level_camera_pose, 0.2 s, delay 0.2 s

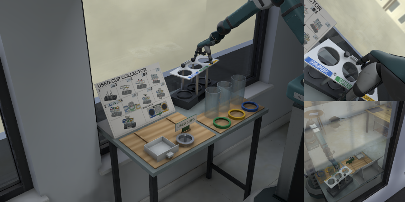R 271 803 1859, 0 100 0, -70 0 71, 72, tips 15 -12 123, 15 106 124, 6 43 74. Base. Camera 1077, -1 50 87, 100 3 0
R568701715500600500430500571072t500500500i500500500m500500500 B500500500

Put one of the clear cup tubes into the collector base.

R572708691500600500423500564071t500501501
